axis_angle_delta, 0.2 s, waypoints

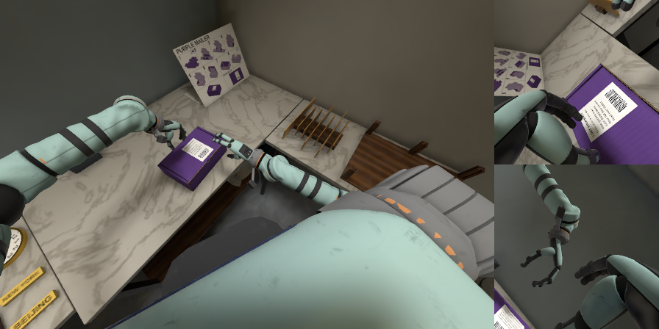R 424 -117 192, 73 44 -53, 41 34 85, 74, tips 12 -4 104, 18 83 105, 3 83 105. L 532 23 175, -8 13 -99, -62 77 15, 42, tips 13 -12 104, 18 -68 106, 3 -67 105. Base. Head -26 57. Camera 74 -32 663, 46 -24 -86, -44 -90 2

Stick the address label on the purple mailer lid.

right position: 0.0 0.0 0.0; rotation: -0.78 0.04 -0.62 0.1; gripper: 7.4; thumb: 0.0 0.0 0.0; index: 0.0 0.0 0.0; middle: 0.0 0.0 0.0
left position: -2.2 1.3 2.9; rotation: 0.14 0.99 -0.09 0.7; gripper: 6.2; thumb: 0.0 1.2 0.0; index: 0.0 -1.0 0.0; middle: 0.0 -1.1 0.0
base: 0.0 0.0 0.0
head: 0.1 0.0
